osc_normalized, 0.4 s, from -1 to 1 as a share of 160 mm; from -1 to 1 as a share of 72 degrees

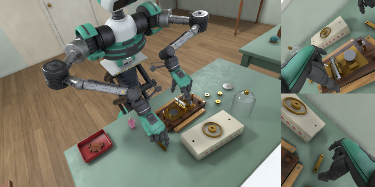R 606 -202 62, -1 -1 -100, 100 2 -1, 54, tips 15 0 124, 15 94 125, 6 44 74, -10 40 66, -21 39 59. L 508 21 91, 0 0 -100, -100 1 0, 72, tips 15 13 123, 15 -105 124, 6 -43 74, -10 -40 66, -21 -39 60. Base. Camera 966 -426 674, -68 35 -64, 56 81 -16

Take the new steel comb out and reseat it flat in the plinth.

[0.000, 0.000, 0.000, 0.000, 0.000, 0.000, -0.14, 0.000, 0.000, 0.000, 0.000, 0.000, 0.000, 0.000, 0.000, 0.000, 0.000, 0.000, 0.000, 0.000, 0.000, 0.000, 0.003, 0.001, -0.049, 0.000, 0.000, 0.000, -0.18, 0.001, -0.067, 0.010, 0.000, 0.053, 0.006, 0.000, 0.000, 0.000, 0.000, 0.000, 0.000, 0.000, 0.000, 0.000, 0.000, 0.000, 0.000]
